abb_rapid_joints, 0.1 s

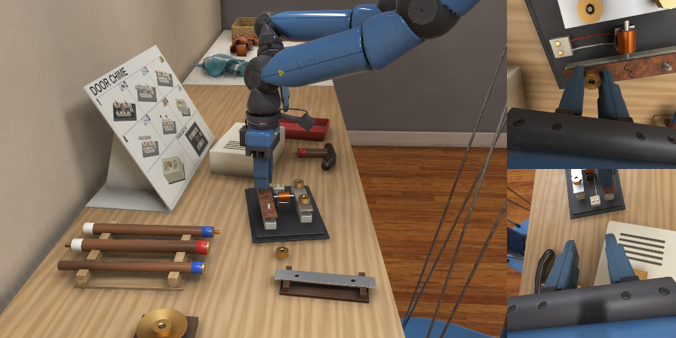R joints 22 18 69 41 -106 68, 496 -233 157, -6 70 -71, 100 9 0, 36. L joints -29 33 38 0 -71 14, 530 -36 56, 0 0 -100, 27 96 0, 22. Torso joints 840. Base. Camera 545 879 509, 1 -91 -42, -100 0 -1
T_ROB_R: MoveAbsJ [22.1,18.1,68.6,41.0,-106.1,67.7], vmax, fine, tool0;
T_ROB_R: g_MoveTo 36.4;
T_ROB_L: MoveAbsJ [-29.3,32.7,38.1,-0.1,-70.8,13.8], vmax, fine, tool0;
T_ROB_L: g_MoveTo 21.8;
Set_torso [839.9];
Set_base [0.0,0.0,0.0];

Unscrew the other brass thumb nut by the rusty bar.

T_ROB_R: MoveAbsJ [22.2,18.0,68.8,41.0,-106.1,67.7], vmax, fine, tool0;
T_ROB_L: MoveAbsJ [-29.3,32.4,38.7,-0.1,-71.2,39.3], vmax, fine, tool0;
T_ROB_L: g_MoveTo 0.0;
Set_base [-0.1,0.1,0.0];
